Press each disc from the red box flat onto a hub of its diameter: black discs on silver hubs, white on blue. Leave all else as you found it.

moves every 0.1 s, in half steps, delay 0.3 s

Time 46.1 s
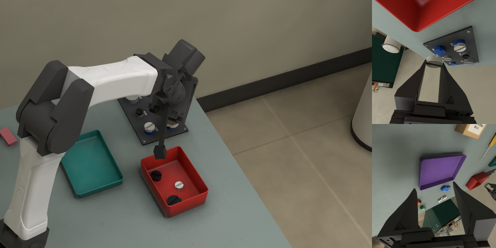C548 R512759338503577564432455557075 L509767492510584553404494528031

L483532532488482509500
L488528523
L491526516
hold
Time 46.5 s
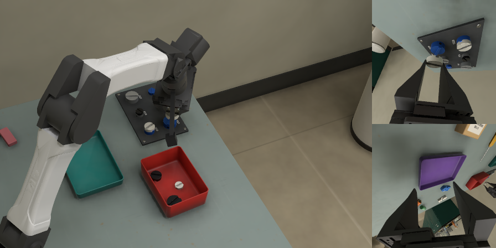C548 R512759338503577564432455557075 L508771499503588548402494517031

L490516507
hold
hold
L487520498495494506500
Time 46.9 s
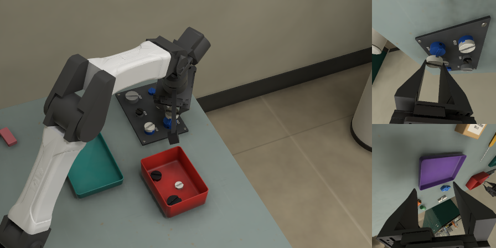C548 R512759338503577564432455557075 L508773501501588547402493516031

L484532491493492510500
L481536488492492511500
L481542488490494513500
L481544488490494513500
L481544488490494513500
L484546488490494510500
